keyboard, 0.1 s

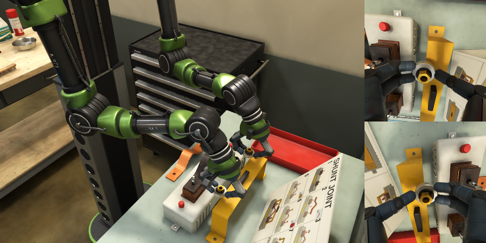R 92 680 522, -3 100 2, -81 -4 59, 29, tips 0 -24 129, 12 22 131, -12 22 130. L 202 681 674, -3 100 2, 81 4 -58, 29, tips 0 23 129, 12 -23 130, -12 -23 130. Base. Camera 1683, -2 62 78, 100 2 0

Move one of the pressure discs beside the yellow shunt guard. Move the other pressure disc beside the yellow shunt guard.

R> d4 f6 s3 x15 L> d4 f7 s2 x15 thumb 0 0 2 index 0 1 -1
